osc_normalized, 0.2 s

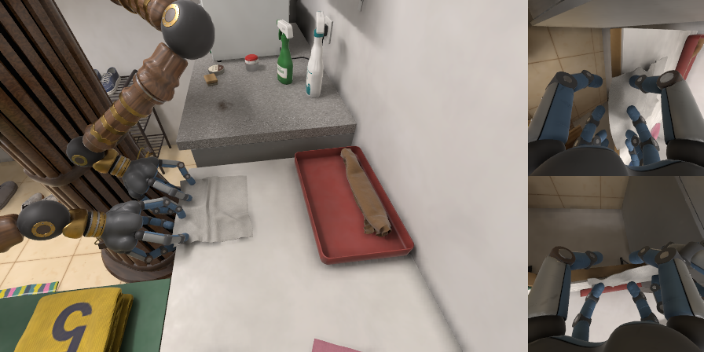R 448 -206 817, 54 49 -68, 5 79 61, 71, tips 0 -46 179, 45 0 179, 0 45 178, -49 1 180. L 394 -81 813, 66 25 -70, 18 86 48, 72, tips 0 46 179, 46 0 179, 0 -45 179, -46 0 179. Base. Camera 834 -444 1419, -26 62 -74, 94 33 -5

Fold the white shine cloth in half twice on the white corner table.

[-0.031, -0.016, 0.003, 0.000, 0.000, 0.000, 0.27, 0.000, 0.000, 0.000, 0.000, 0.000, 0.000, 0.000, 0.000, 0.000, 0.005, 0.001, -0.006, -0.020, -0.008, -0.002, 0.000, 0.000, 0.000, 0.27, 0.000, 0.011, 0.005, 0.000, 0.000, 0.000, 0.000, 0.000, 0.000, 0.000, 0.000, 0.000, 0.000, 0.000, 0.000]
